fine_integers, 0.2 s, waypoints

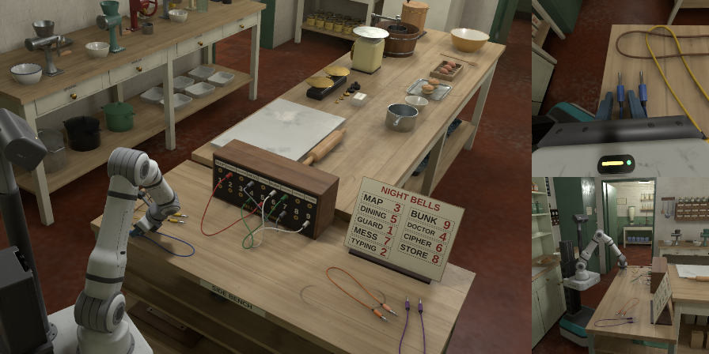R 353 401 19, -34 55 -77, 86 51 -1, 27. Base. Camera -282 -1109 1297, 53 65 -54, 80 -60 6
35288,40087,1852,-12363,-21669,-4327,2661,0,0,0

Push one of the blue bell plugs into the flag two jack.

35259,40116,1363,-12378,-21661,-4334,2661,1,1,0
